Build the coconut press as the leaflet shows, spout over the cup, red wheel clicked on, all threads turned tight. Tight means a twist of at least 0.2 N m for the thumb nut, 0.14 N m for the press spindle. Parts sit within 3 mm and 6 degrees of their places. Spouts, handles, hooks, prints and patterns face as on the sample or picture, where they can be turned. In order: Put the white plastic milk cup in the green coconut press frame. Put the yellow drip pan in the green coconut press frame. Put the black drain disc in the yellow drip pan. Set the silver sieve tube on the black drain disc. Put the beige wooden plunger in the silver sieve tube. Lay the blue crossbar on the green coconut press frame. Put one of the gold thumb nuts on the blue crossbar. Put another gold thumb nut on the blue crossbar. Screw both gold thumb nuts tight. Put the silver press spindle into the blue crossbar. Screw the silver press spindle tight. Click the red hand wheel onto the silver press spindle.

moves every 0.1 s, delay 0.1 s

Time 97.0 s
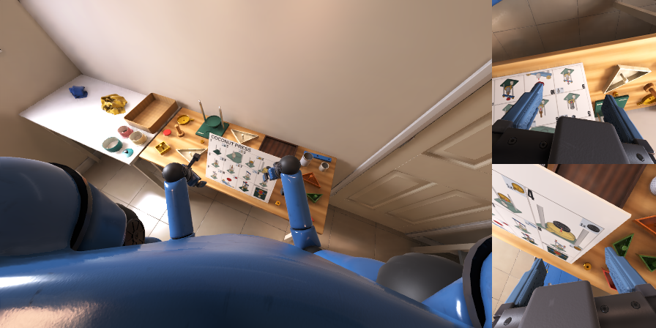C560 R539683342493596527597500524094e558649251 L443683340504593537425479562094e456649243

hold
R508499498500501500500 L493499499499500501500
R519497496501502499500 L483497497499500503500
R532496497502504499500 L470494494498501506500
R544496499502505498500 L460492492496501509500
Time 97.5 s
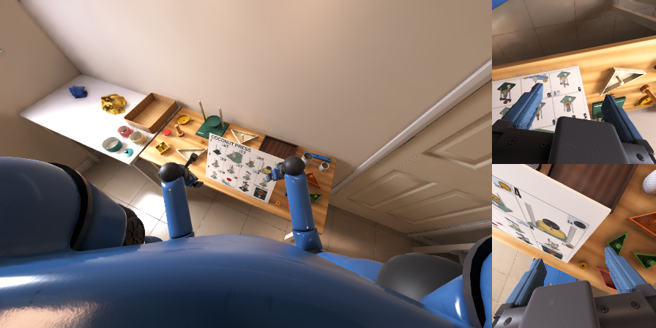C560 R545682341495596528597499522094e559650249 L438682339502593536426477563094e457649244

R549497505502506497500 L455491491495501510500
R549500513502508498500 L454492492495502510500
R545504523502508498500 L460493494496502508500
R540506531502507498500 L471495496497501506500
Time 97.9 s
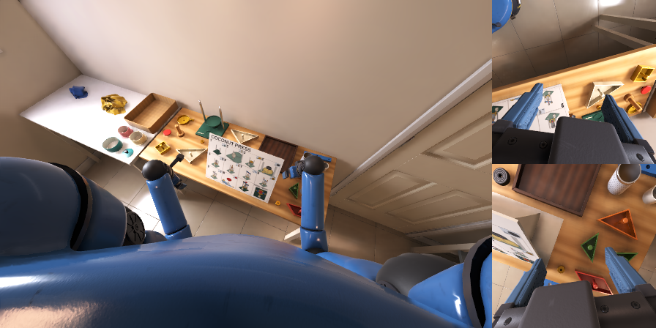C560 R566682345500595531599496512094e560650250 L418678336489595530431471567094e456650250

R535508536502507498500 L483497497
R529510540502507499500 L493498499
R521509536502506499500 L499499499500500501500
R514507528502504499500
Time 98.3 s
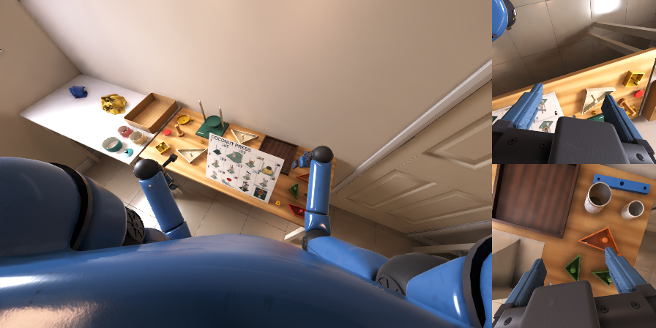C560 R580686361505594533600495501094e564647262 L412677335486595528433470568094e456650252

R507504518
L500500500
hold
hold
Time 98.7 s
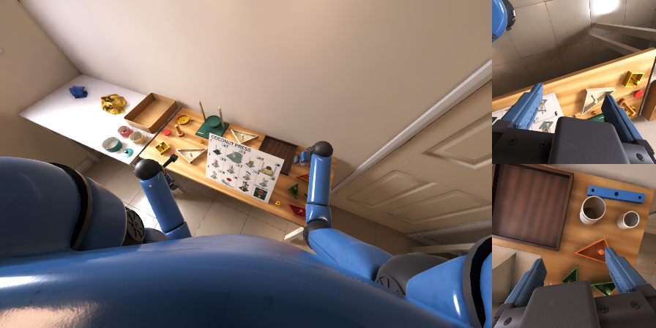C560 R583687367506594534600494499094e565645269 L412677334485595528433470568094e456650252

hold
B502501496
B509504487
B517507475
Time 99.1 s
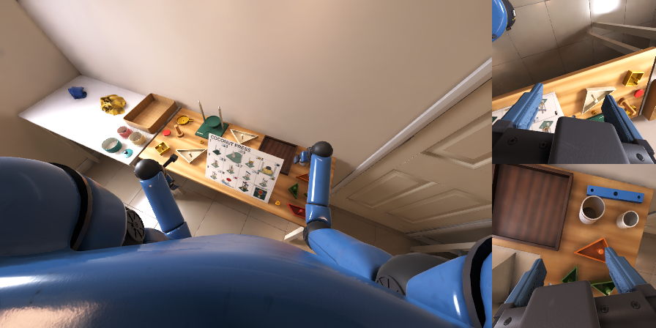C560 R583687367506594535600494499094e565645270 L412677335485595528433470568094e456650252

B525510464
B530511456
B532512454
B530512455
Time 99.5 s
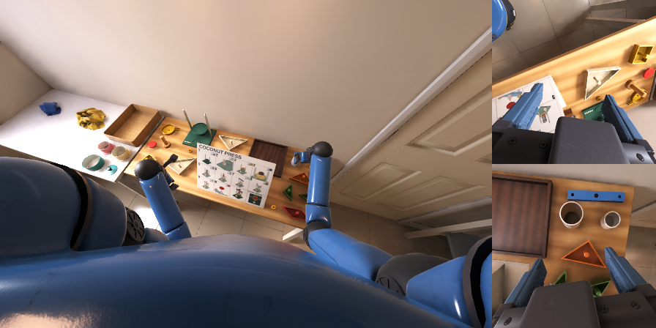C560 R583687367506594535600494499094e565645269 L412677335486595528433470568094e456650249

B526510460
B520507468
B513505479
B505502491
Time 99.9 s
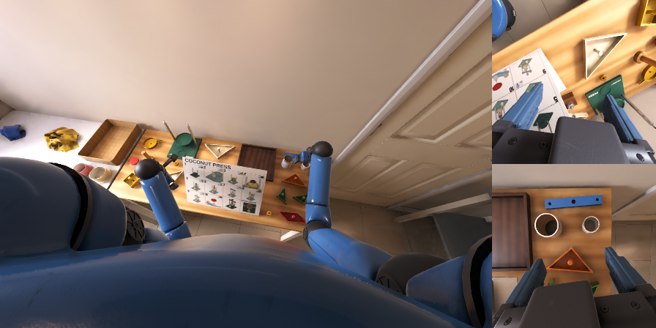C560 R583688367506594534600494499094e565645268 L412677334485595528433470568094e456650250

hold
hold
hold
hold
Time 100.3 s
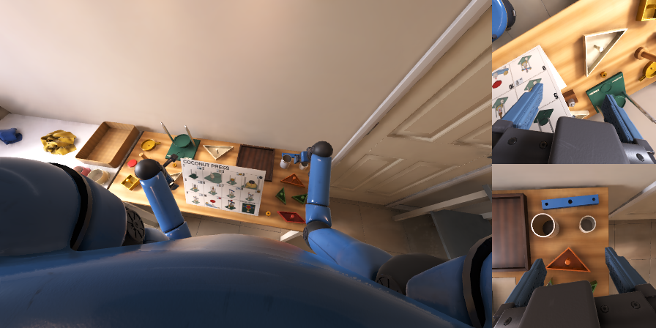C560 R583687367506594535600494499094e565645270 L412677335485595528433470568094e456650253

R500501502
hold
hold
R500499499
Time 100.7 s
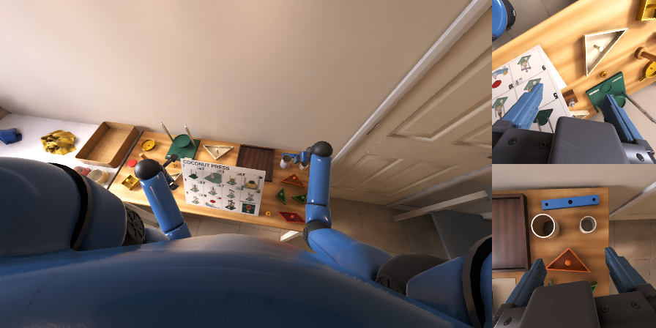C560 R583688367506594534600494499094e565645269 L412677334485595528433470568094e456650252

hold
R500500499 L500500499
R500505500e500505500 L500505500e500505500
R500513501e500513500 L500513500e500513500
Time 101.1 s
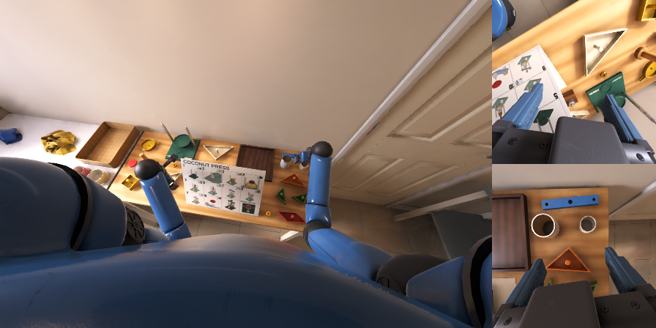C560 R583687367506594535600494499094e565645270 L412677335485595528433470568094e456650252

R500518501e500519500 L500518500e500519500
R500517500e500519500 L500517500e500519501
R500511500e500513500 L500511500e500513501
R500504499 L500504500
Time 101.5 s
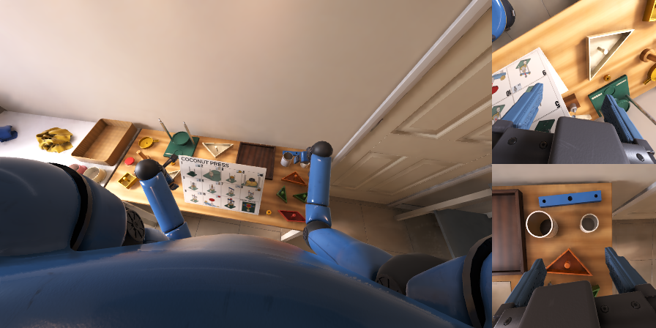C560 R583687367506594534600494499094e565644269 L412677334485595528433470568094e456649252

hold
hold
R500501500
hold
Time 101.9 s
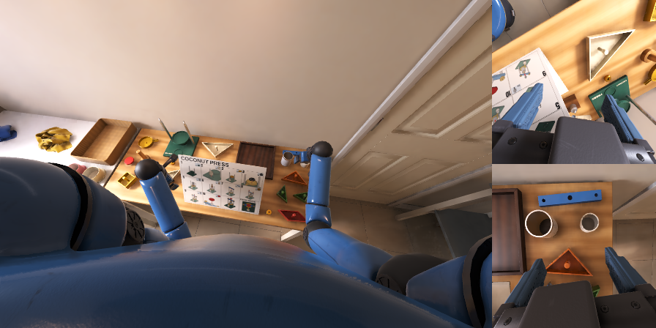C560 R583687367506594535600494499094e565645269 L412677335485595528433470568094e456650252

R501502502500501500500
R506508506501503501500
R512517511501505501500
R518525516502509502500
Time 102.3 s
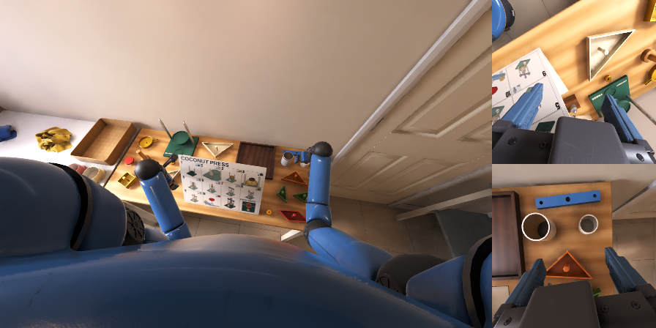C560 R585690369506593535600495496094e566645270 L412677335485595528433470568094e456650252

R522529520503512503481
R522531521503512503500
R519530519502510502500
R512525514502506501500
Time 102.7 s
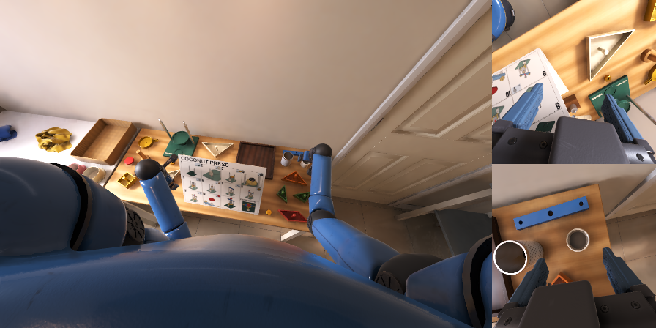C560 R594704378509593537598499479080e569642278 L412677334485595528433470568094e456650252

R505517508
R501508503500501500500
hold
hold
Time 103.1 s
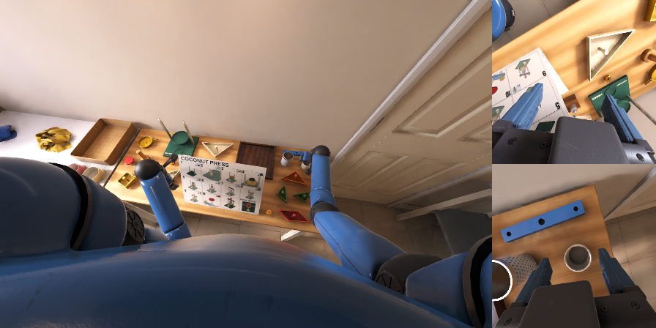C560 R596710381510592537597500475075e571638284 L412677334485595528433470568094e456650252

hold
hold
R502495491
R504490480
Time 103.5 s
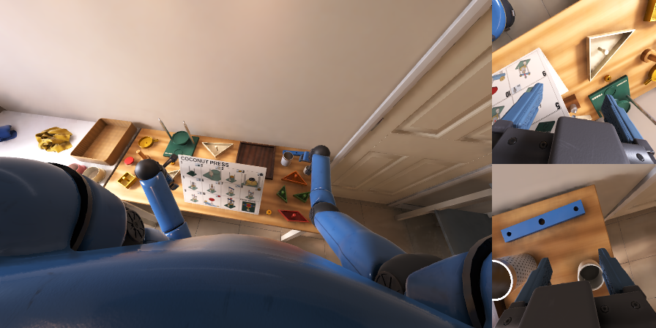C560 R596710381510592537597500475075e571638284 L412677334485595528433470568094e456650252

R505492470499500500500
R504496466499500501500
R503504478
R503511494
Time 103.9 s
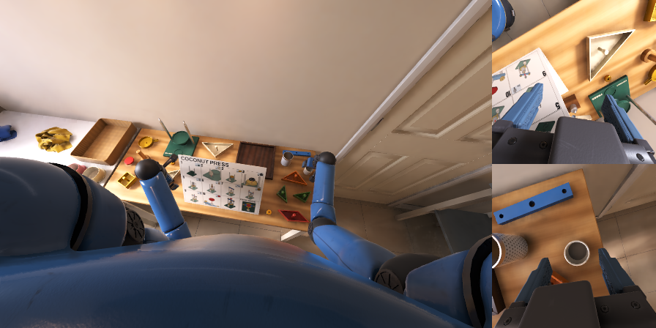C560 R598707368509593536597501475075e569644272 L412677335485595528433470568094e456650252

R501509502
R500503502
hold
hold
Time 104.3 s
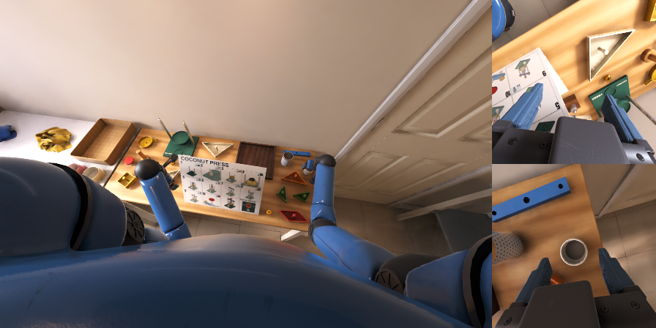C560 R599710368509593536597500475075e569644271 L412677334485595528433470568094e456650252

hold
hold
R501511504
R502522508499500500500
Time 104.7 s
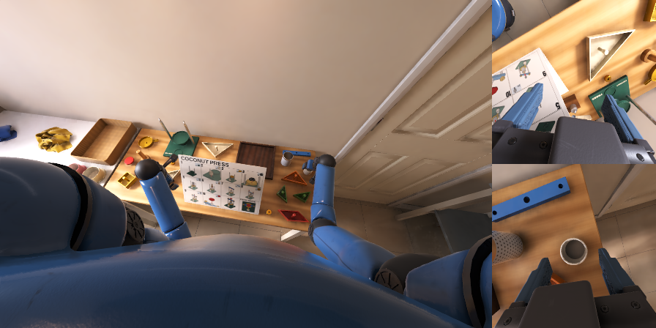C560 R599710368509593536597500475075e570644272 L412677335485595528433470568094e456650252

R502522509
R502517507500500499464
R501509504
R500503501
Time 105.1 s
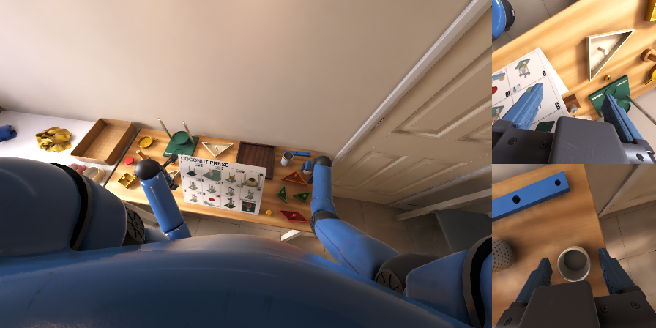C560 R599720371509593535597500475075e571642277 L412677334485595528433470568094e456650252

hold
hold
hold
hold
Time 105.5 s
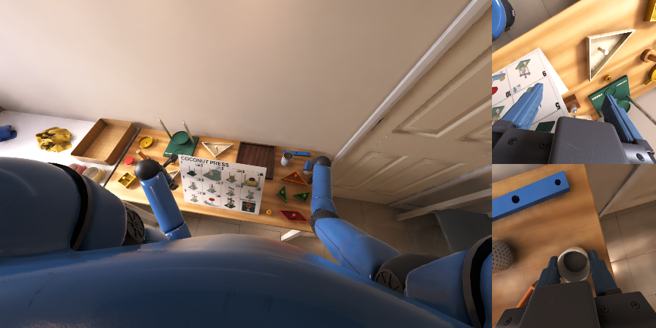C560 R599720372510593536597499475047e571641278 L412677335485595528433470568094e456650252

hold
hold
R499487500
R497475502500499500500
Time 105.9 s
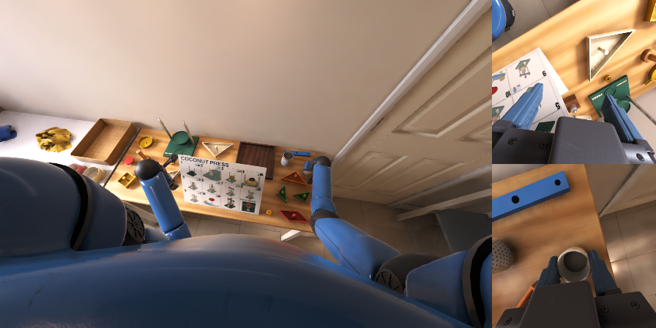C560 R599719372510593536597499475046e571641278 L412677334485595528433470568094e456650252

R489466508500498500500
R480461515500497500500
R475461519500496500500
R472463521501496501500
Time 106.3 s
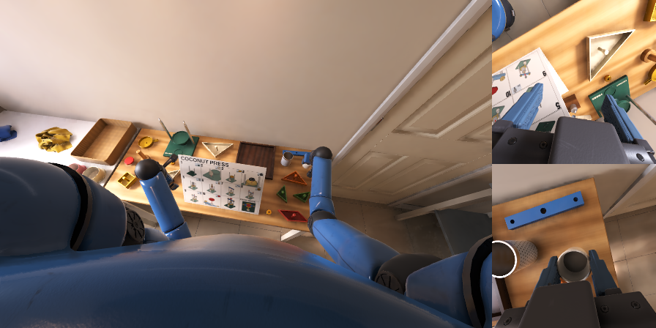C560 R593704376509593536598499479046e569642277 L412677335485595528433470568094e456650252

R471464522502496501500
R471464522502496501500
R471464521502496501500
R472467520502496501500
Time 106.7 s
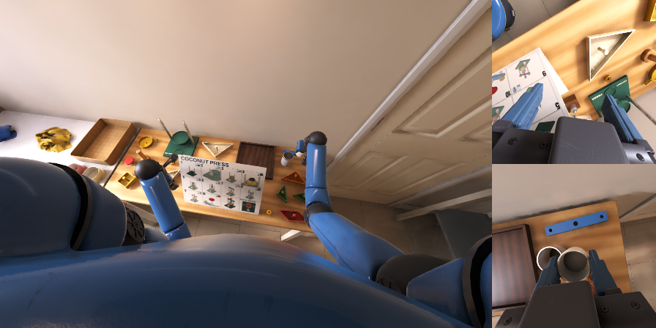C560 R580687386505592539599501485046e566639283 L412677334485595528433470568094e456650252

R478473517502497500500
R485481512501498500500
R492490506
hold
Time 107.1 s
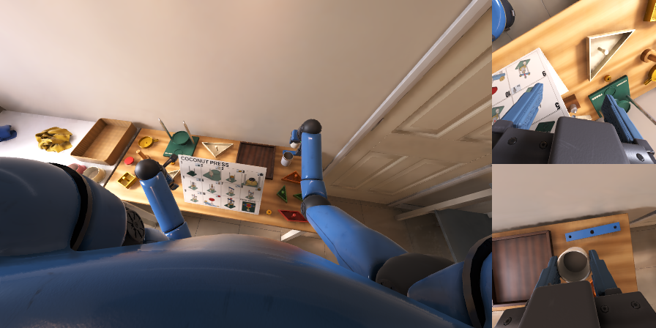C560 R571677392503591541599501489046e564636289 L412677334485595528433470568094e456650252

hold
hold
hold
hold
B500503500
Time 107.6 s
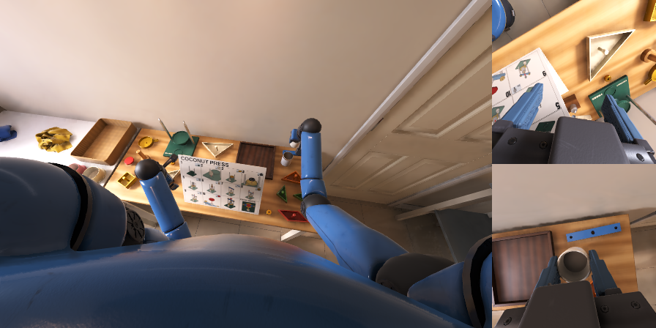C560 R571677393503591541599501489046e563636290 L412677335485595528433470568094e456650252

B500509500
B500515500
B500521500
R497499500 B500527500
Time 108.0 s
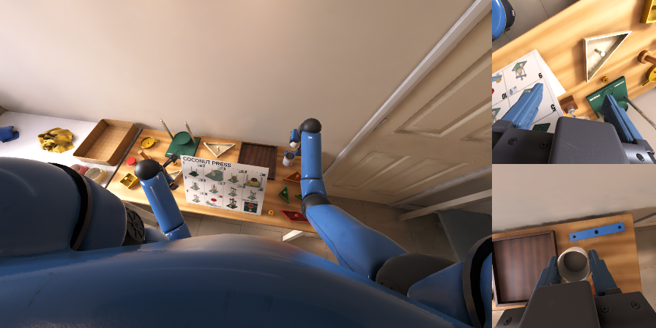C560 R571677393503591541599502489046e563636290 L412677335485595528433470568094e456650252

B500532501
B500537501
B500541500
B500545500
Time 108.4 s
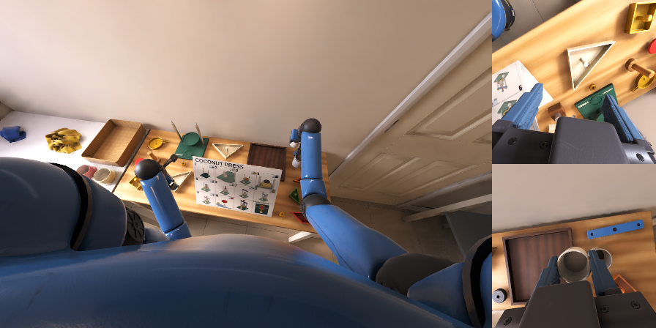C560 R571677392503591541599502489046e566636289 L412677335485595528433470568094e458650252

B500549500
B500553500
B500555501
B500557501
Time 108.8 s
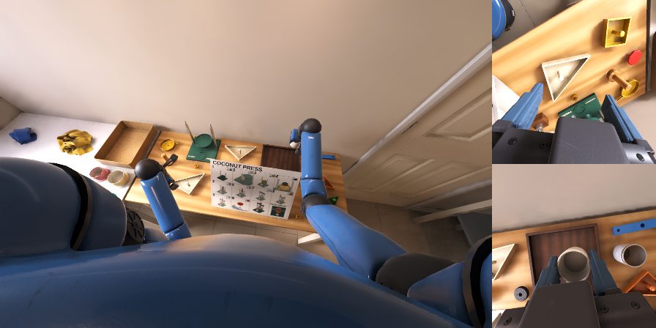C560 R571677392503591541599502489046e566636289 L412677335485595528433470568094e458650252

B500558501
B500559500
B500559500
B500559500
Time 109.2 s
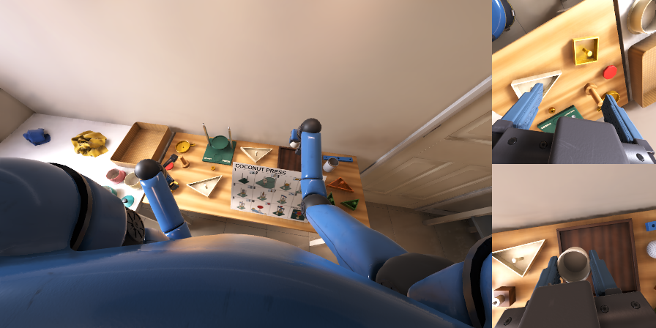C560 R571677392503591541599501489046e567636289 L412677334485595528433470568094e459650252

B500558501
B500556501
B500554501
B500551500
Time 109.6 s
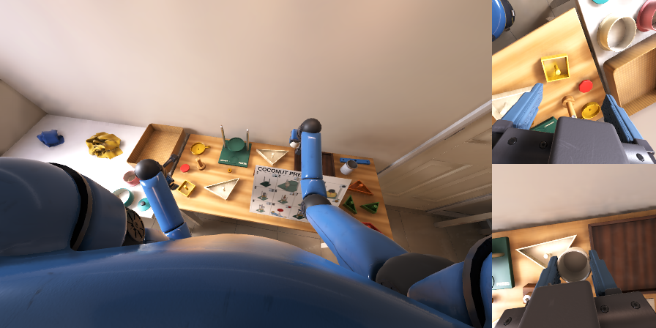C560 R572677392503591541599501489046e567636289 L412677334486595528433470568094e459650252

B500548500
B500544500
B500539501
B500534501
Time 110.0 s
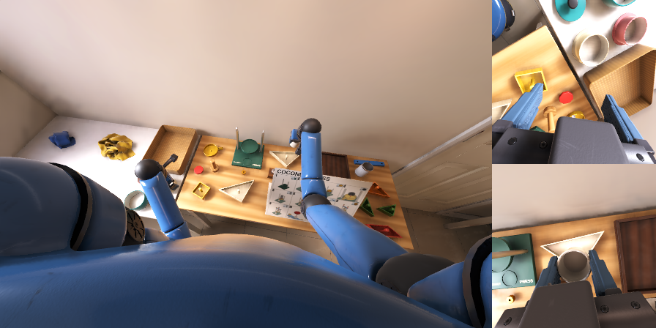C560 R572677392503591541599501489046e566636289 L412677334486595528433470568094e458650252

B500529500
B500524500
B500519500
B500513500
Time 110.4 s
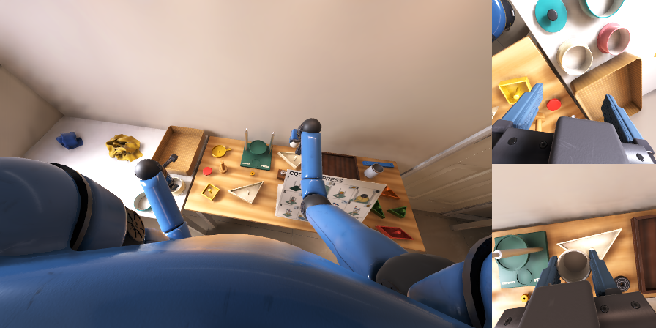C560 R572677392503591541599501489046e565636289 L412677334486595528433470568094e457650252

B500506500
hold
hold
R492506497
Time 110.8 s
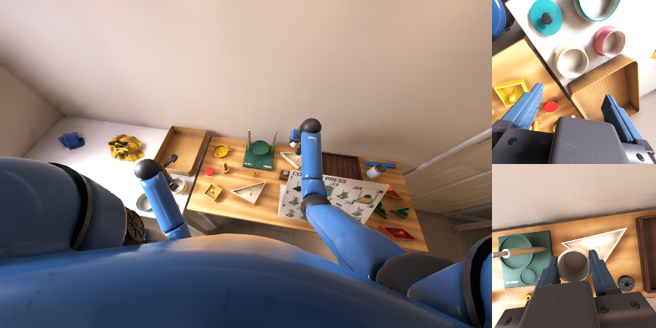C560 R572677392503591541599501489046e564636290 L412677334486595528433470568094e456650252

R479512495499499500500
R468517491499498500500
R462521488498497501500
R460523485498497502500
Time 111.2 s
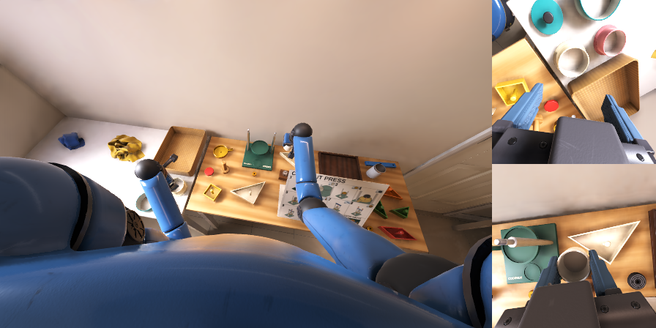C560 R561683389502592540600502491046e561637287 L412677334485595528433470568094e456650252

R460523484499497502500
R461525484499497502500
R461525487499496501500
R461526490
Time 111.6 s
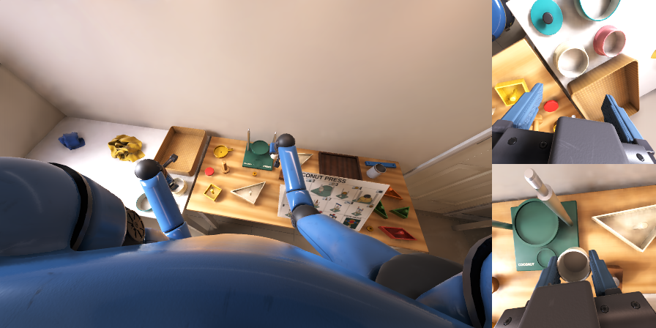C560 R543694383498593538600504496046e555640282 L412677335485595528433470568094e456650252

R461526495500497499500
R464527503500497497500
R469527510500498497500
R481523510
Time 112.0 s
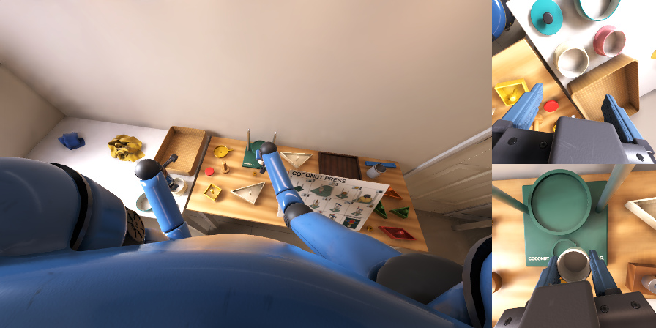C560 R527706382500593537600500500046e549639283 L412677335485595528433470568094e456650252

R492517507
R498509503
R500502500500500500500
hold
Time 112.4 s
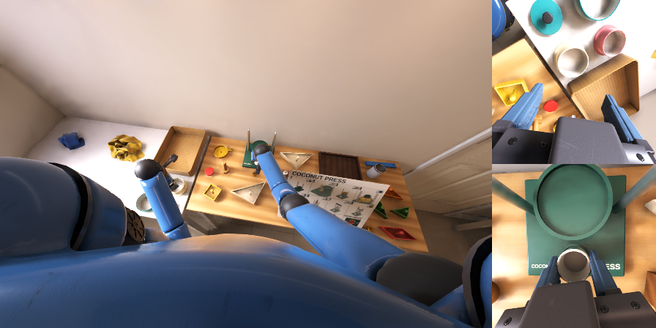C560 R523713384500593537600500500046e545634289 L412677334485595528433470568094e456650252

hold
hold
hold
R499501501
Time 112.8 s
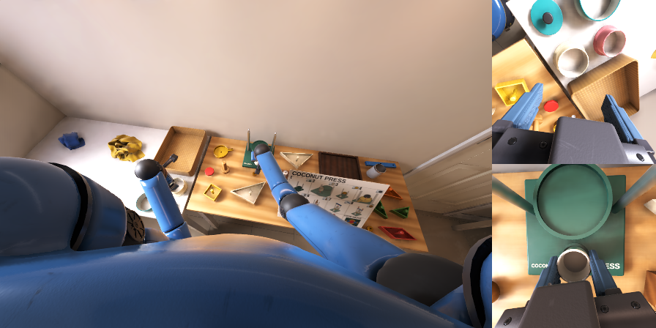C560 R523713384500593537600500500046e545634290 L412677335485595528433470568094e456650252

R498502501
R499502501
R500502500
R500503500
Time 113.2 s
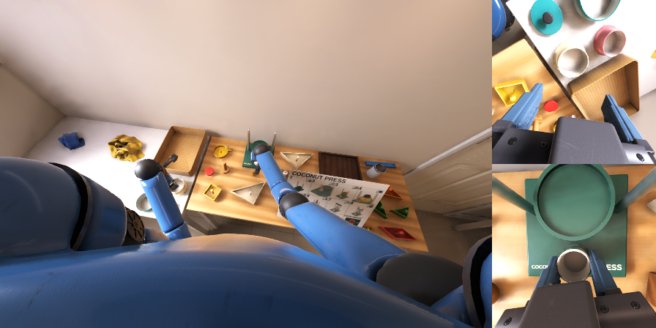C560 R522714385500593537600500500046e545634291 L412677335485595528433470568094e456650252

R500505500
R500506500
R500504500
hold
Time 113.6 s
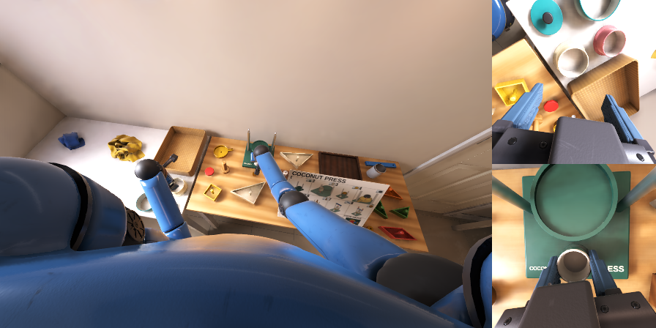C560 R522716385500593537600500500046e544633292 L412677335485595528433470568094e456650252

hold
R500501500499500500516
hold
hold
hold
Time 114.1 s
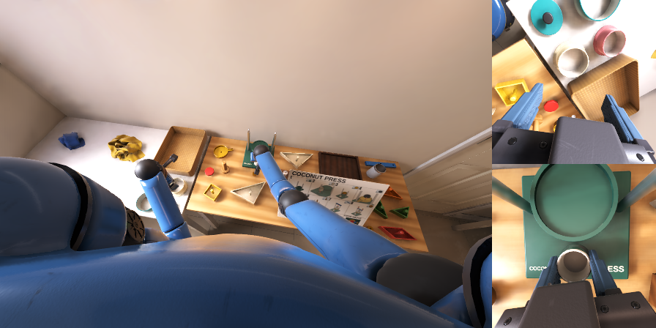C560 R522716385500593537600500500046e544632293 L412677335485595528433470568094e456650252

hold
hold
R500492499
R500480499
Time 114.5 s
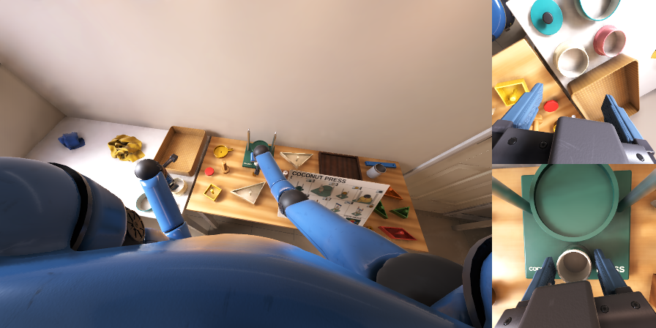C560 R522716385500593536600500500062e544632292 L412677334485595528433470568094e456650252

R502468499500502501500
R506458497500506504500
R512454493500511507500
R517455489499514509500
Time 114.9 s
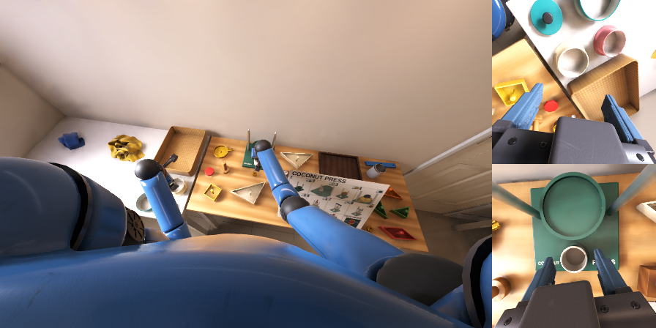C560 R524703384499593537600502496062e547636287 L412677334485595528433470568094e456650252

R521457488498516510500
R523459487498517508500
R524460487499518507500
R524460486498518506500
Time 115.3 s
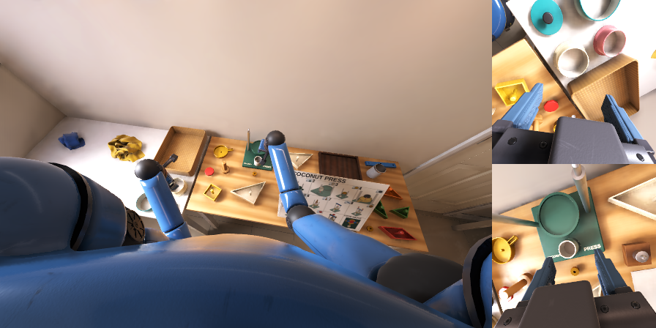C560 R532683379495593536595515473062e551640281 L412677335485595528433470568094e456650252

R524459486497518505500
R524459486497517505500
R521464487498514504500
R517473490498510503500
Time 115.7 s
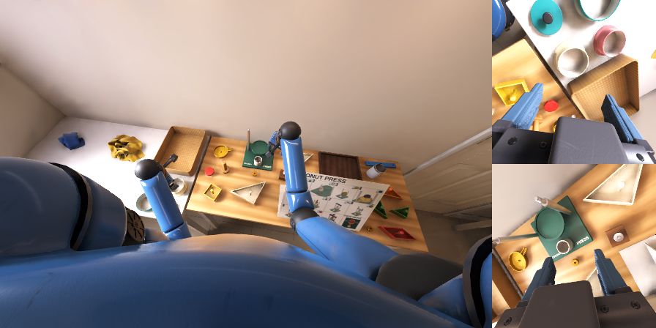C560 R543665373496594534583522449062e555641280 L412677335485595528433470568094e456650252

R511483494499506502500
hold
R501499500
hold
